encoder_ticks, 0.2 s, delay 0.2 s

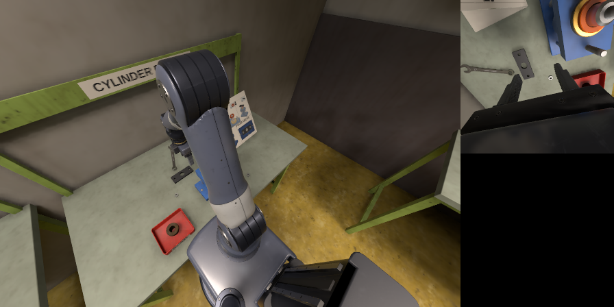R joints 6 29 99 0 53 -95, 455 -43 196, -1 0 -100, -100 2 1, 64. Torso joints 541. Base. Camera -4 102 780, 46 -42 -78, -68 -73 0
2118,2379,3170,2044,2648,966,64,541,0,0,2048

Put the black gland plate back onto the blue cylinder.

2069,2547,3088,2048,2557,1013,64,541,0,0,2048
